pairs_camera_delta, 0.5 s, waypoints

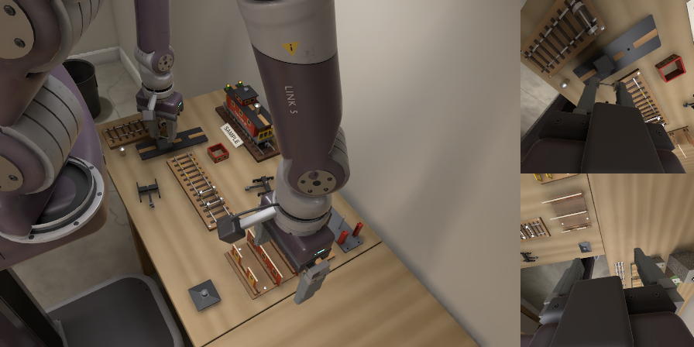R 33 131 568, -10 66 74, 53 67 -52, 94. L -242 -101 982, -11 64 76, 96 26 -8, 38. Base. Camera 1563, 10 -66 -75

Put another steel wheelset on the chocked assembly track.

R: position x=+0 y=+0 z=+0 rotation rx=+0.1 ry=+0.0 rz=+0.0 | L: position x=+73 y=+65 z=-40 rotation rx=+4.0 ry=-26.9 rz=-31.1 grip=-38
